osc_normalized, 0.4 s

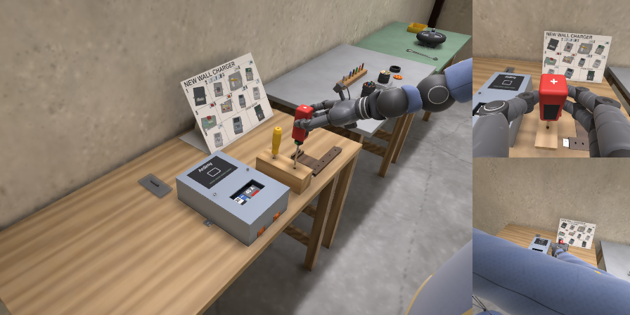R 602 -623 265, 86 2 -51, 3 -100 0, 35, tips 0 -29 175, 15 29 178, -15 29 177. Base. Camera 202 212 790, 50 -63 -60, -77 -63 2

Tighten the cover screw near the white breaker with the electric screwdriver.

[0.055, 0.153, 0.382, -0.003, -0.001, 0.387, 0.73, 0.000, 0.000, 0.000, 0.000, 0.000, 0.000, 0.000, 0.000, 0.000, 0.000, 0.000, 0.000]
